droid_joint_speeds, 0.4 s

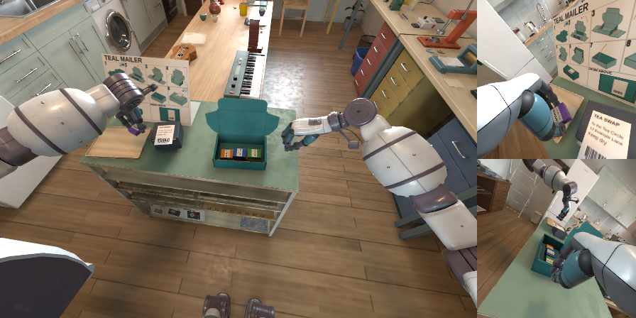R joints 45 41 -35 100 92 -68 -54, 622 -123 930, 3 26 -97, 11 96 26, 0, tips 21 51 153, 30 65 155, 6 63 154. L joints 48 64 -45 107 31 -95 97, 636 511 939, 0 1 -100, -43 -90 -1, 41, tips 22 -27 153, 30 -89 155, 5 -88 155. Torso joints 538. Base. Head 8 55. Camera 139 10 1505, 57 8 -82, 14 -99 0

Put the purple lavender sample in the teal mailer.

[0.00, 0.00, 0.00, 0.00, 0.00, 0.00, 0.00, 1.00, 0.000, 0.000, 0.000, 0.000, 0.000, 0.000, 0.000, 0.000, 0.000, 0.02, -0.10, -0.16, 0.39, -0.12, 0.08, -0.26, 0.78, 0.000, 0.000, 0.000, 0.000, 0.000, 0.000, 0.000, 0.000, 0.000, -0.001, 0.000, 0.000, 0.000, 0.00, 0.00]
